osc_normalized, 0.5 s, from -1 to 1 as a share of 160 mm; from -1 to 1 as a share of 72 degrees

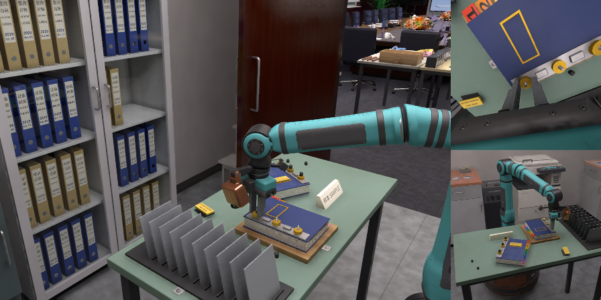R 494 300 80, 0 0 -100, -100 2 0, 24. Base. Camera -248 1011 695, 72 -58 -38, -62 -78 0

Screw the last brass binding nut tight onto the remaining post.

[-0.002, 0.000, -0.002, -0.002, 0.001, -0.818, 1.00, 0.000, 0.000, 0.000]
